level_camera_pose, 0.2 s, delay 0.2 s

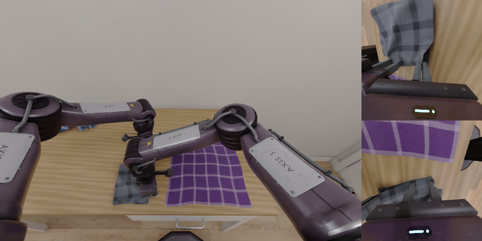R -128 641 214, 0 100 0, 13 0 -99, 35. L -155 613 325, 0 95 -31, -1 31 95, 3. Base. Head 0 45. Camera 1477, 0 71 70, 100 0 0
R468660303500600500513500401035 L461653331500595469499531595003 B500500500 E500500

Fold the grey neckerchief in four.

R468661303500600500513500401036 L461653331500595469499531595004
